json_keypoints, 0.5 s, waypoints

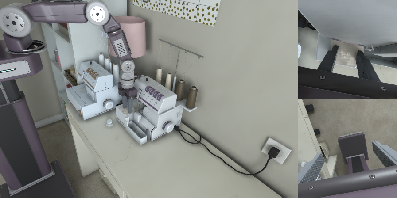R 406 8 506, 0 0 -100, 0 -100 0, 110. L 231 552 110, 0 0 -100, 100 0 0, 42. Camera 939 96 740, -63 54 -56, 62 78 6
{"right": {"points": [406.4, 8.5, 626.1, 406.3, 73.3, 506.0, 406.3, -56.7, 506.2]}, "left": {"points": [231.1, 551.7, 230.1, 261.7, 551.8, 110.1, 200.2, 551.7, 110.1]}}

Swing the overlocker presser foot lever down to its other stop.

{"right": {"points": [407.4, 9.4, 625.8, 407.3, 74.3, 505.7, 407.3, -55.7, 505.9]}, "left": {"points": [220.6, 550.2, 281.7, 239.5, 550.1, 161.7, 201.2, 550.1, 161.8]}}
